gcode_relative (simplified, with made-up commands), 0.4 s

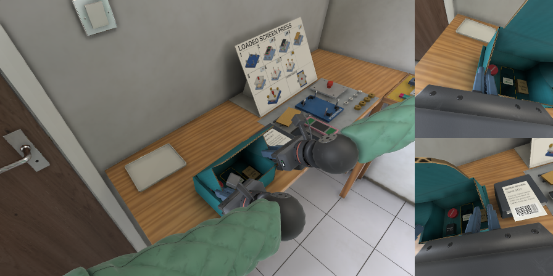R 809 -99 127, 80 14 -59, 16 -99 -2, 16. L 776 89 106, 83 17 -54, 22 -98 2, 2. Base. Camera 462 251 639, 67 -30 -68, -48 -87 -9

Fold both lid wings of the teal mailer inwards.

T1 G91 G1 X-15.0 Y-8.0 Z22.0 A-0.7 B1.4 C3.0 S15.9
T2 G91 G1 X-0.2 Y0.5 Z0.1 A0.0 B0.0 C0.0 S3.9
